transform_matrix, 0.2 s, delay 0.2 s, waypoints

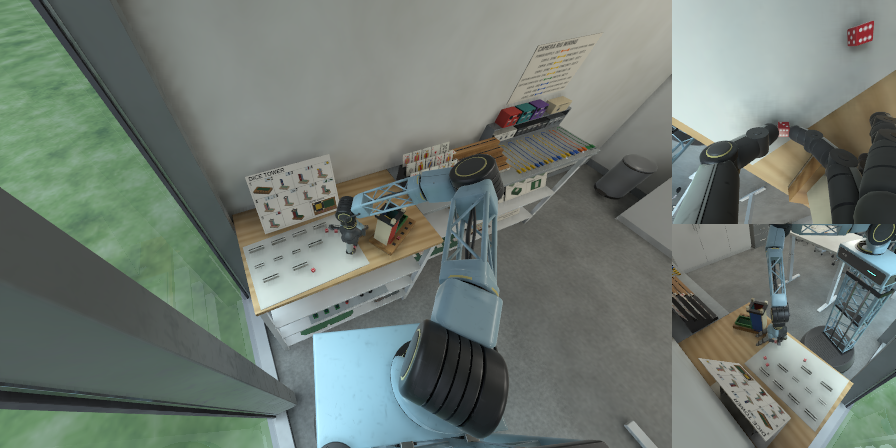R 668 45 33, 0 -16 -99, 91 -40 7, 12, tips 0 -19 176, 30 114 166, 0 16 178, -30 116 164. Camera 14 196 1086, 60 -6 -80, -10 -100 0
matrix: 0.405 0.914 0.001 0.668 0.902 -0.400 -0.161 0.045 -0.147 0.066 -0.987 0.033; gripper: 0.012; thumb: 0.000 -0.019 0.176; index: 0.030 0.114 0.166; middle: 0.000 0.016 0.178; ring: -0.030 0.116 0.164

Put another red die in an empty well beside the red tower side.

matrix: 0.405 0.914 0.001 0.668 0.902 -0.400 -0.161 0.045 -0.147 0.066 -0.987 0.041; gripper: 0.000; thumb: 0.000 -0.015 0.174; index: 0.030 0.106 0.171; middle: 0.000 0.010 0.176; ring: -0.030 0.106 0.171
